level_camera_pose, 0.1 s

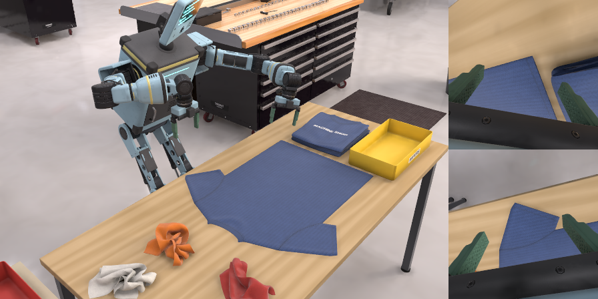R -182 921 1726, -1 100 0, 68 0 73, 110. L 263 1037 2009, -19 95 -24, 95 24 18, 110. Base. Camera 1138, -1 51 86, 100 2 0
R454730681499600500568500573110 L566759752481595476595524518110 B500500500

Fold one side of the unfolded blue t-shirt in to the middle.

R454730682499600500568500573110 L564757748486598485598516513110
